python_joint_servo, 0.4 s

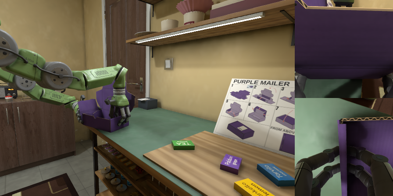R joints -13 17 36 46 41 -121 -52, 579 -80 873, 0 0 -100, -29 96 0, 3, tips 19 -10 143, 18 9 143, -18 9 143, -18 -10 143. L joints 22 0 41 27 112 -111 13, 521 113 876, 26 -94 -21, -96 -26 0, 126, tips 18 90 134, 18 -86 139, -18 -72 145, -18 77 143. Torso joints 762. Base. Camera 159 -803 1136, 63 76 -16, 77 -64 1
right.servo_j([-0.234, 0.289, 0.625, 0.796, 0.721, -2.112, -0.907])
right.gripper.move(0.003)
right.move_thumb(0.019, -0.010, 0.143)
right.move_index(0.018, 0.009, 0.143)
right.move_middle(-0.018, 0.009, 0.143)
right.move_ring(-0.018, -0.010, 0.143)
left.servo_j([0.385, 0.001, 0.707, 0.467, 1.962, -1.946, 0.221])
left.gripper.move(0.126)
left.move_thumb(0.018, 0.090, 0.134)
left.move_index(0.018, -0.086, 0.139)
left.move_middle(-0.018, -0.072, 0.145)
left.move_ring(-0.018, 0.077, 0.143)
torso.move(0.762)
base.move(0.000, 0.000, 0.000)

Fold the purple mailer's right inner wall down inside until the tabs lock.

right.servo_j([-0.233, 0.283, 0.637, 0.797, 0.733, -2.126, -0.899])
right.gripper.move(0.000)
right.move_thumb(0.019, 0.012, 0.130)
right.move_index(0.018, -0.022, 0.123)
right.move_middle(-0.018, -0.023, 0.122)
right.move_ring(-0.018, 0.023, 0.121)
left.servo_j([0.384, 0.005, 0.702, 0.464, 1.963, -1.943, 0.218])
left.move_thumb(0.018, 0.089, 0.134)
left.move_index(0.018, -0.083, 0.141)
left.move_middle(-0.018, -0.037, 0.151)
left.move_ring(-0.018, 0.036, 0.151)
